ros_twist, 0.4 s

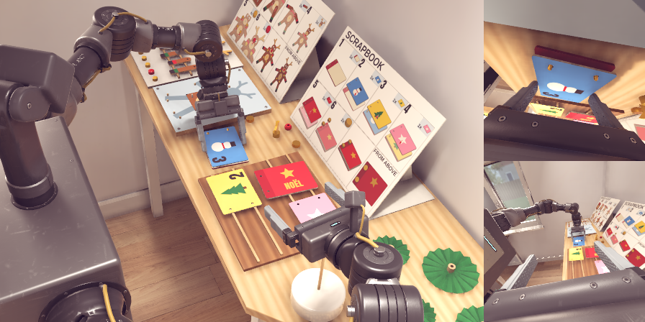R 461 -103 320, -3 98 -19, 100 4 3, 110. L 535 406 23, -8 -57 -82, 99 -13 0, 97. Camera 60 -712 1078, 31 66 -68, 91 -42 1

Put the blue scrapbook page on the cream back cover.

right_twist: {linear: {x: 0.000, y: 0.000, z: 0.000}, angular: {x: 0.00, y: 0.00, z: 0.00}}
right_gripper: {position: 0.110}
left_twist: {linear: {x: -0.001, y: -0.001, z: -0.004}, angular: {x: 0.00, y: 0.00, z: 0.00}}
left_gripper: {position: 0.094}
